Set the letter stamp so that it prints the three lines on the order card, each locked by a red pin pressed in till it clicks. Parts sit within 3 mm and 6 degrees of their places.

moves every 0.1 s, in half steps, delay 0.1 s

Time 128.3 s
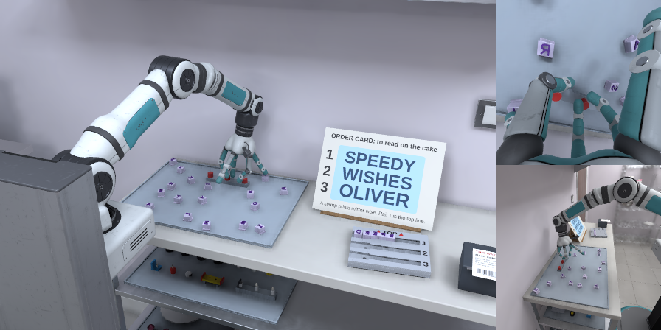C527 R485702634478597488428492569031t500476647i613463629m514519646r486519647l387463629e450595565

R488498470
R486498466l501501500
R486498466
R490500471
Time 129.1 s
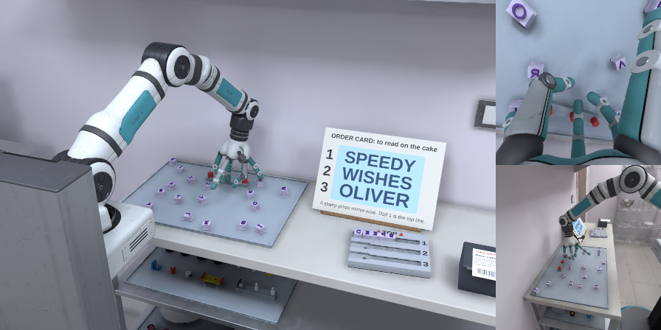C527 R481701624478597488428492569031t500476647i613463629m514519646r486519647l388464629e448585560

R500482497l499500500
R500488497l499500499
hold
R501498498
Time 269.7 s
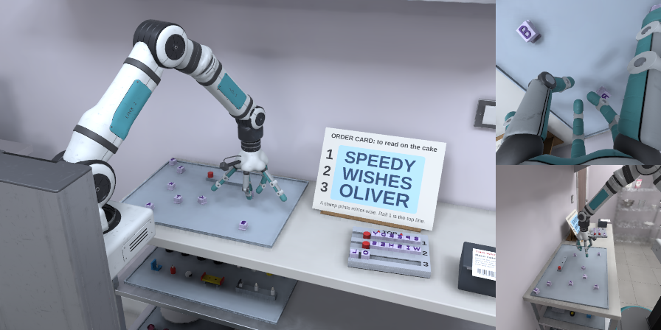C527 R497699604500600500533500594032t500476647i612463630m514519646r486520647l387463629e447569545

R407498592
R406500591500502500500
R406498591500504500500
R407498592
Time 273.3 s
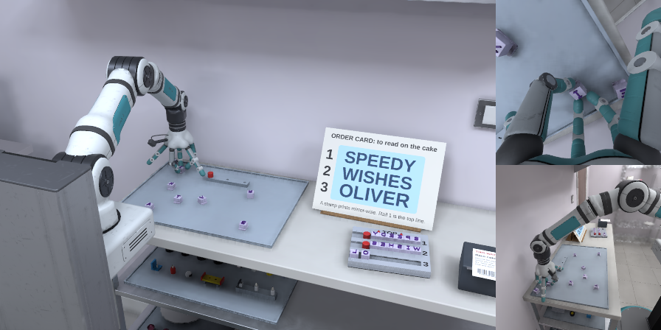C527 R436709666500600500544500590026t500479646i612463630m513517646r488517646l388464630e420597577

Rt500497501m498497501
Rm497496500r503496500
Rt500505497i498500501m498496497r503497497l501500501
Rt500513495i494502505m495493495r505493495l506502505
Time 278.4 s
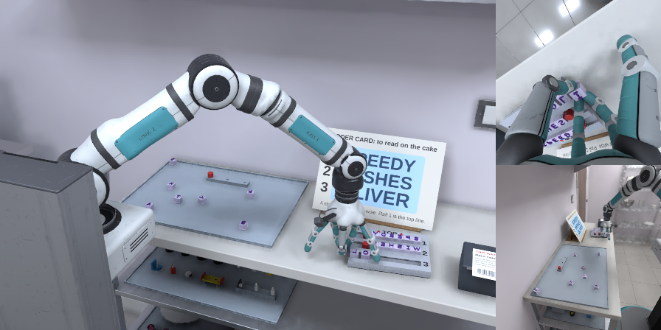C527 R559704535500600500526500596018t500483646i589471645m509514646r491514646l411471645e479582514

hold
R497498500500500500500
R498498499
R509498495500500497500
R525498492499500494500
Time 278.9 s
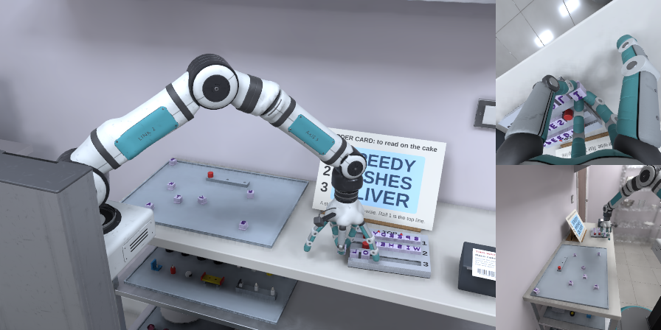C527 R559704535500600500526500597018t500483646i589471645m509514646r491514646l411471645e478582515

R530498491m492491493r508492494
R529498490
R528498491
R523498493t500509495m493492494r506493495
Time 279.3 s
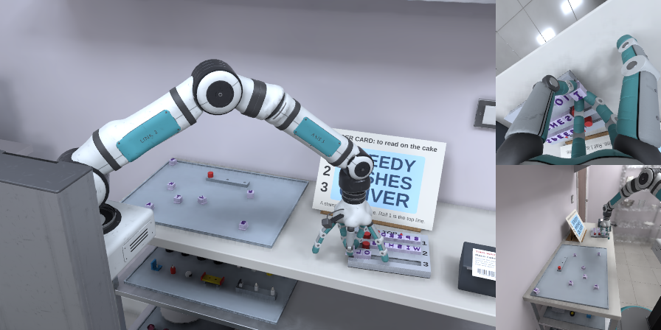C527 R566704533502600500526500597018t500483645i589471645m509515646r492515646l411471645e482587514

R511500496500500500500t500503498m497497498r502497498
R498504499500500503500t500499500m501500500r499500500
R493504499m501500500r499500500
R495502496502500501500t500499500m501501500r499501500
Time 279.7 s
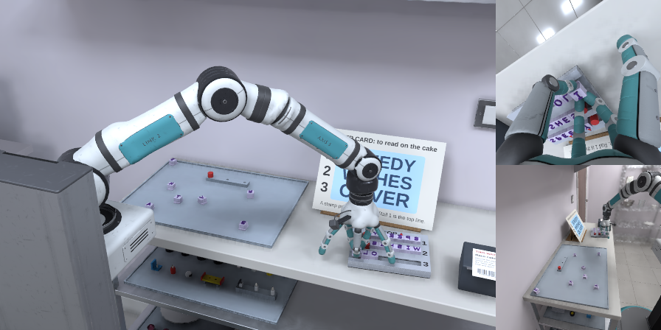C527 R568705533501600500526500597019t500482646i589471645m508515646r492515646l411471645e483589514

Rm501501500r499501500
Rt500497500i502499499m503503500r498503500l498500499
Rt500496500m503503500r497503500
Rt500497500i505498497m503503500l495498497
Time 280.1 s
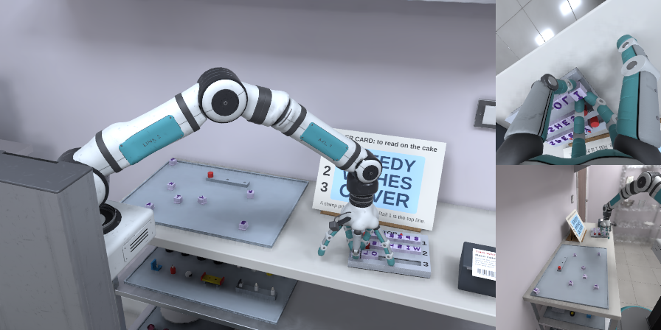C527 R568705532500600500526500597023t500480646i589471645m510517646r490517646l410471645e483589513

Ri512496494r497502500l488496493
Rt500499500i513496492m502501500l487496492
Ri515495490l487496491
R496490499t500499501i511496491l489496492
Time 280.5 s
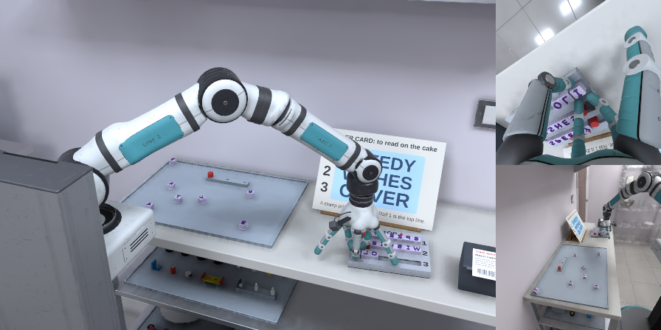C527 R568705532500600500526500597031t500477646i602467638m513520646r487520646l398467638e483589513

R494480501i508497493l492497493
R481470511500496500500i503499497l495498495
R463466524500492500500i502500498
R435474545500486500500
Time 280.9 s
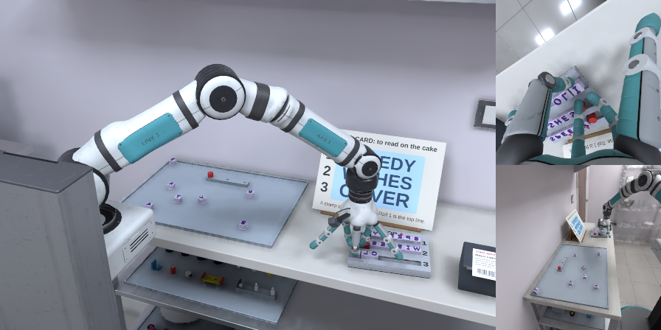C527 R567702533500600500525500597032t500476647i609464633m514520646r487520646l389464631e481586514

R411486562500482500500l499500499
R394496574499480502500i502499498
R389498577499478502500
R389498577502478501500
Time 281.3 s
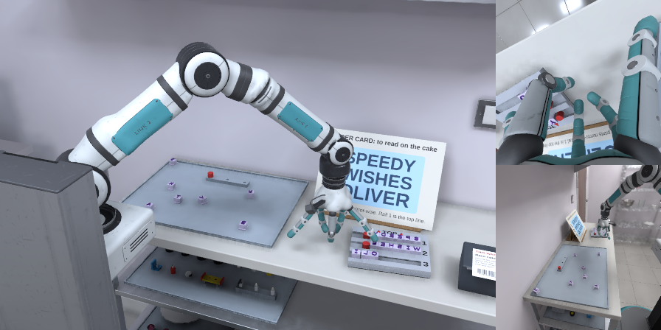C527 R549699546500600500512500599032t500476647i607465634m514520646r487520646l388464629e472575519

R389496577502478501500
R386498577500478500500
R387498579500478500500
R387498579502478501500
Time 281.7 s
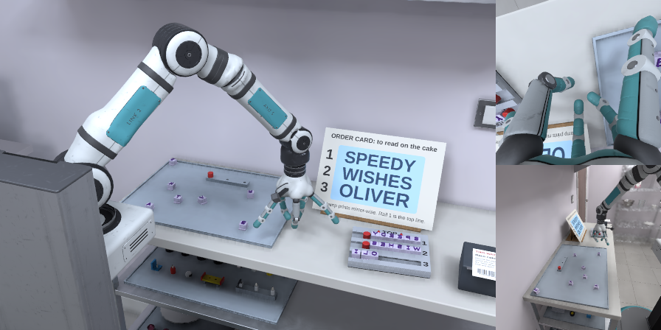C527 R522699565501600500494500600032t500476647i607465635m514520646r487520646l388464629e457565528

R389498577500478503500
R389498577500478503500
R390498578502476501500
R390498578502478501500
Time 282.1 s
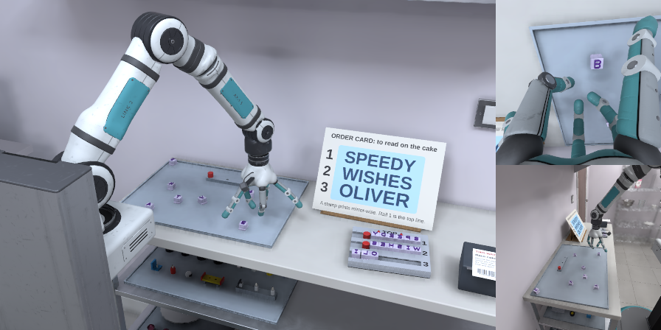C527 R501699580500600499479501598032t500476647i607465635m514520646r487520646l388464629e449562534

R392498577502478501500
R397498573502478501500
R403498569502478501500
R415498560502478501500
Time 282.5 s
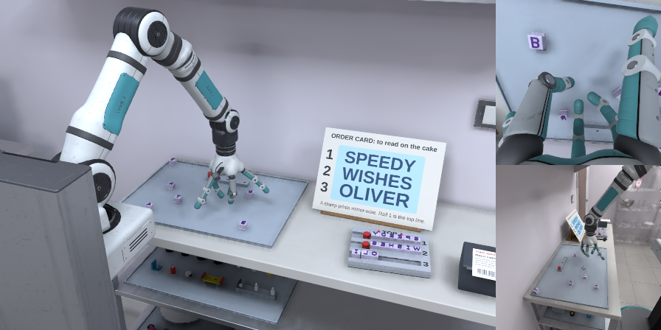C527 R478699597501600500463500593032t500476647i607465635m514520646r487520646l388464629e438561541

R429498550502478501500
R446500538502478501500
R461504525500480503500
R477510515499484502500
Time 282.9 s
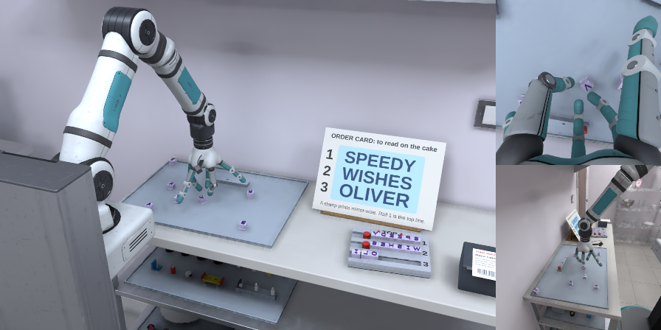C527 R462699609501600500448500586032t500476647i607465635m514520646r487520646l388464629e431561546

R488516508500488500500
R495514503
R498506499502498501500
R501502498
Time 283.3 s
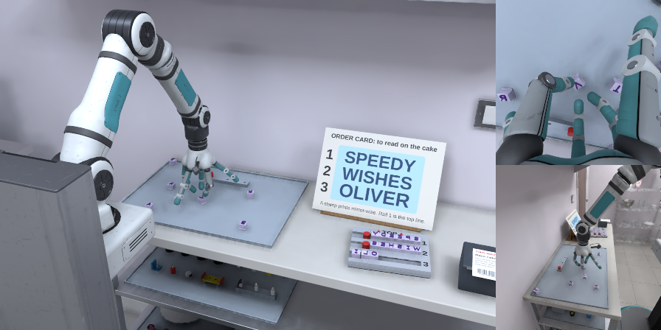C527 R458702611500600499441501581032t500476647i607465635m514520646r487520646l388464629e430563549

hold
hold
hold
R501498496
hold
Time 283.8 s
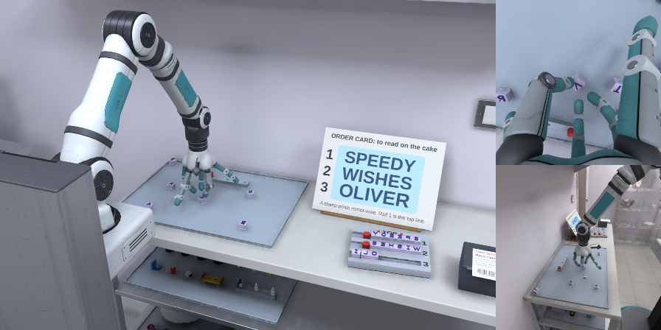C527 R458702611500600500440500580032t500476647i607465635m514520646r487520646l388464629e431564550

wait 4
R503500497
hold
hold
hold
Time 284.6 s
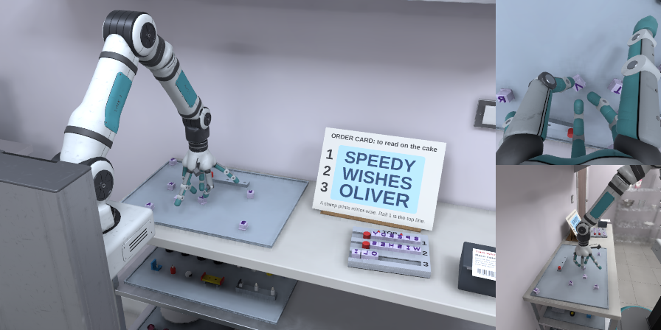C527 R459703611500600500440500580032t500476647i607465635m514520646r487520646l388464629e431564549

R503504497
R501510496
R501520496500502500500
R500528497t500502500i506498494m500499501r500499501
R501524498t500502499m500499500r500499500
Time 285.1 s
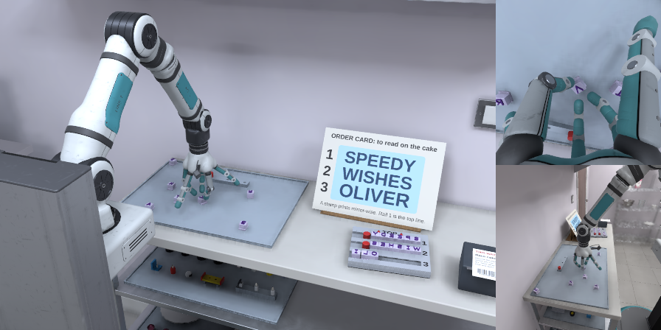C527 R459705611500600500441500581032t500476647i607465635m514520646r487520646l388464629e431565551

R500514497t500506497i504499496m497496498r502496498l501500501
R500504497t500503500i505499495m498497500r501498500l499500500
R500500497t500503501m498496500r502497500
Ri505498495m498497501
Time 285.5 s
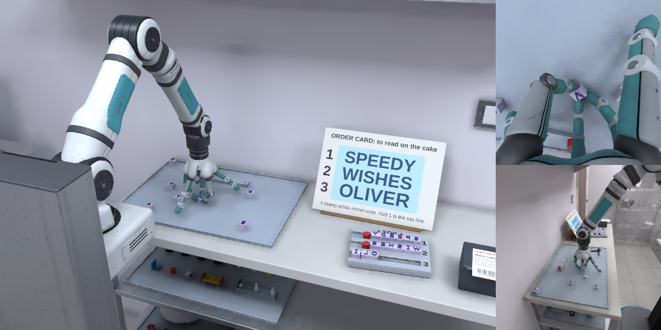C527 R459709611500600500441500581025t500481645i608465634m512517646r488517646l387464629e432567553

Rt500504500m497496500r502497500l501500501
Rt500499500m499498500r502497500
Rt500501499m499498499r500499500
Rt500507496i502499498m496495496r503496497l502500501
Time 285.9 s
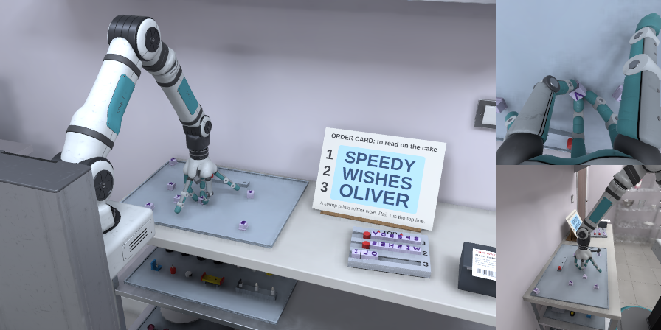C527 R459709611500600500441500581022t500481647i609464633m511515647r489515647l387463629e432567553

Rt500513493i499500501m494491494r505493495l505501504
Rt500515492i496501503m493490494r506491494l506502505
Ri495502504l506502505
R501490498t500513493i495502504m495489494l506502505
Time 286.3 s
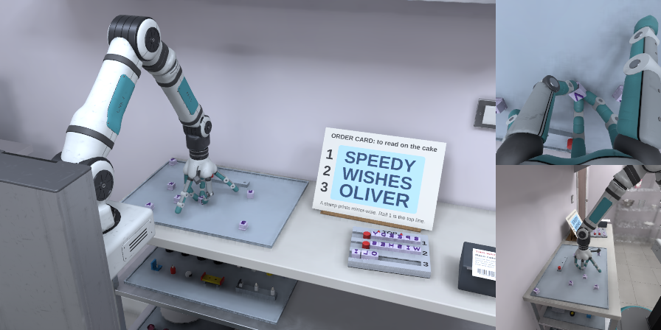C527 R459709611500600500441500581018t500483646i606465635m509514646r490515646l392465633e432567553

R504478495i494502504l506502505
R514456486500504500500i494502504l506502504
R530444475500508500500i495502503r504490495l506502504
R556452456500512500500i495502503l506502504
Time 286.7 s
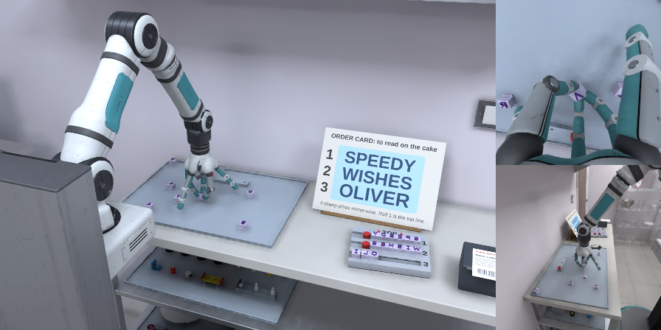C527 R461703609500600500443500582018t500484646i599468640m509514646r490515646l400467639e432564550

R580472436500518500500i495502503l507502504
R596488426500522500500
R604496422500522500500i496501502
R604500419500522500500l503501502
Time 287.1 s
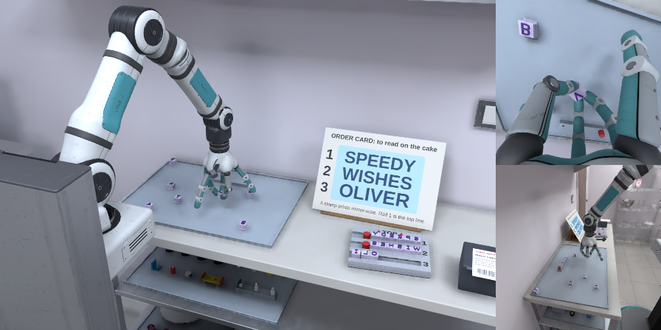C527 R478698596500600500454500589018t500484646i594470643m509514646r490515646l407469643e437560541

R605498418498522499500
R605498418498522499500i498501501r504490494l502501501
R604498419498522499500
R604500419498522499500
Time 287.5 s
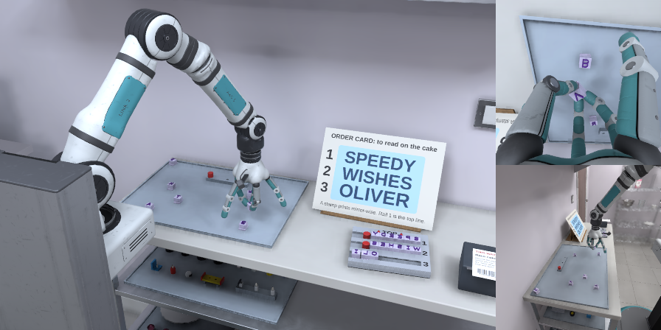C527 R501698579499600500470499595018t500484646i591470644m509514646r490515646l409470645e447561533

R605498421500522497500i498501501m496488494l501500500
R604500419498522499500
R604498419498522499500
R601498420500522500500
